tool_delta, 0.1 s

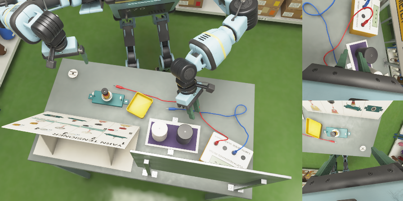R -327 831 497, 0 100 0, -99 0 -15, 110. L 140 964 341, 26 86 -44, -58 -23 -78, 30. Camera 1080, -3 92 38, 100 3 0

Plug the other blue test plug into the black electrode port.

R500500500 L486499495506485489500
